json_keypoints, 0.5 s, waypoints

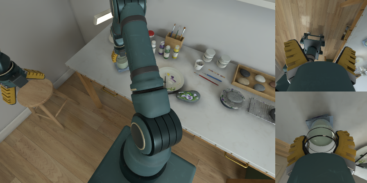R 463 -561 828, 1 0 -100, -64 -77 -1, 67. L 537 -90 1046, 0 0 -100, 0 -100 0, 87. Camera 45 -58 1492, 26 -44 -86, -86 -51 0
{"right": {"points": [462.7, -561.8, 948.1, 491.3, -527.9, 828.3, 435.3, -595.1, 827.8]}, "left": {"points": [537.4, -90.2, 1166.3, 537.5, -143.7, 1046.3, 537.5, -36.8, 1046.3]}}

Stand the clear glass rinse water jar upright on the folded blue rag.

{"right": {"points": [462.8, -561.8, 955.1, 497.4, -520.3, 835.4, 429.1, -602.3, 834.8]}, "left": {"points": [537.5, -90.3, 1166.3, 537.5, -143.8, 1046.3, 537.5, -36.8, 1046.3]}}
